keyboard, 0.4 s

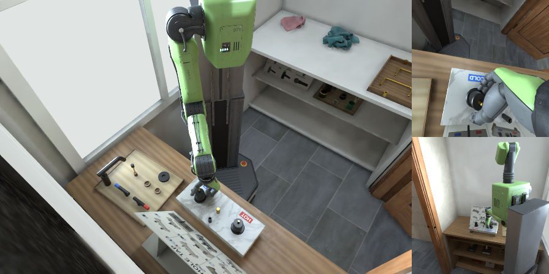R -57 1038 514, -52 83 -22, 77 56 30, 59, tips 15 10 124, 24 83 125, 6 83 125, -10 41 65. Camera 1160, -3 79 62, 100 3 0

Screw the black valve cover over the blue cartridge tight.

> f5 w1 i1 q23 x13 thumb 0 5 0 index 0 -5 0 middle 0 -5 0 ring 0 0 2
